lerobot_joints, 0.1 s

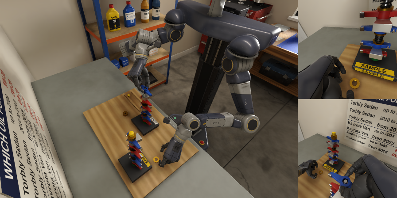R joints 29 72 -59 112 59 -85 68, 459 6 301, -8 46 -88, 99 17 0, 11, tips 15 28 124, 16 64 125, 6 45 63, -10 43 56, -22 42 51. L joints 72 36 -93 102 9 -62 82, 531 230 46, 30 -36 -88, -76 -64 0, 26, tips 16 -18 108, 16 -74 108, 7 -43 74, -10 -40 66, -21 -39 60. Torso joints 586. Base. Camera 792 462 808, -43 -55 -72, -79 61 1
{"right_j1.pos": 29.1, "right_j2.pos": 71.9, "right_j3.pos": -58.6, "right_j4.pos": 111.5, "right_j5.pos": 59.3, "right_j6.pos": -85.4, "right_j7.pos": 68.2, "right_grip.pos": 12, "right_thumb_x.pos": 15.4, "right_thumb_y.pos": 28.1, "right_thumb_z.pos": 123.9, "right_index_x.pos": 15.6, "right_index_y.pos": 63.6, "right_index_z.pos": 124.8, "right_middle_x.pos": 6.4, "right_middle_y.pos": 44.7, "right_middle_z.pos": 62.8, "right_ring_x.pos": -9.7, "right_ring_y.pos": 42.7, "right_ring_z.pos": 55.8, "right_little_x.pos": -22.1, "right_little_y.pos": 41.9, "right_little_z.pos": 50.8, "left_j1.pos": 72.4, "left_j2.pos": 36.2, "left_j3.pos": -92.8, "left_j4.pos": 102.3, "left_j5.pos": 8.9, "left_j6.pos": -61.9, "left_j7.pos": 81.9, "left_grip.pos": 27, "left_thumb_x.pos": 15.9, "left_thumb_y.pos": -18.2, "left_thumb_z.pos": 107.9, "left_index_x.pos": 16.3, "left_index_y.pos": -74.4, "left_index_z.pos": 107.9, "left_middle_x.pos": 6.6, "left_middle_y.pos": -43.2, "left_middle_z.pos": 74.3, "left_ring_x.pos": -9.7, "left_ring_y.pos": -39.9, "left_ring_z.pos": 65.9, "left_little_x.pos": -21.2, "left_little_y.pos": -39.4, "left_little_z.pos": 59.6, "t1.pos": 585.7, "forward.pos": 0.0, "left.pos": 0.0, "turn_left.pos": 0.0}

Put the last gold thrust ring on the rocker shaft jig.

{"right_j1.pos": 30.2, "right_j2.pos": 69.3, "right_j3.pos": -60.3, "right_j4.pos": 111.6, "right_j5.pos": 58.3, "right_j6.pos": -83.4, "right_j7.pos": 65.6, "right_grip.pos": 0, "right_thumb_x.pos": 16.3, "right_thumb_y.pos": 38.2, "right_thumb_z.pos": 121.5, "right_index_x.pos": 17.0, "right_index_y.pos": 54.1, "right_index_z.pos": 122.0, "right_middle_x.pos": 6.4, "right_middle_y.pos": 44.8, "right_middle_z.pos": 62.8, "right_ring_x.pos": -9.9, "right_ring_y.pos": 42.2, "right_ring_z.pos": 56.3, "right_little_x.pos": -21.8, "right_little_y.pos": 41.9, "right_little_z.pos": 50.8, "left_j1.pos": 71.8, "left_j2.pos": 36.0, "left_j3.pos": -92.6, "left_j4.pos": 101.6, "left_j5.pos": 8.6, "left_j6.pos": -61.6, "left_j7.pos": 82.0, "left_grip.pos": 26, "left_thumb_x.pos": 15.9, "left_thumb_y.pos": -19.2, "left_thumb_z.pos": 105.9, "left_index_x.pos": 16.2, "left_index_y.pos": -73.3, "left_index_z.pos": 107.8, "left_middle_x.pos": 5.6, "left_middle_y.pos": -43.2, "left_middle_z.pos": 74.4, "left_ring_x.pos": -9.7, "left_ring_y.pos": -39.9, "left_ring_z.pos": 66.1, "left_little_x.pos": -20.6, "left_little_y.pos": -39.0, "left_little_z.pos": 59.1, "t1.pos": 585.7, "forward.pos": -0.1, "left.pos": 0.1, "turn_left.pos": 0.0}
